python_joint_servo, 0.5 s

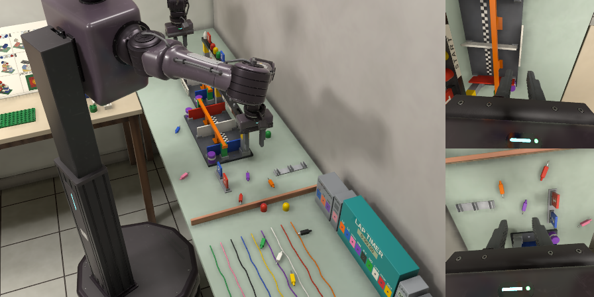R joints 97 76 -123 117 -66 -10 61, 357 -339 942, 0 0 -100, -92 39 0, 43. L joints 99 42 -124 78 -64 12 14, 549 308 972, 0 0 -100, -92 38 0, 25. Torso joints 844. Base. Camera -514 -1220 1963, 49 59 -64, 75 -66 -3
right.servo_j([1.687, 1.328, -2.138, 2.047, -1.149, -0.176, 1.070])
right.gripper.move(0.043)
left.servo_j([1.734, 0.733, -2.158, 1.366, -1.123, 0.211, 0.250])
left.gripper.move(0.025)
torso.move(0.844)
base.move(0.000, 0.000, 0.000)

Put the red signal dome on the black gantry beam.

right.servo_j([1.552, 1.568, -2.179, 1.936, -0.976, -0.210, 0.692])
left.servo_j([1.734, 0.731, -2.158, 1.362, -1.124, 0.213, 0.249])
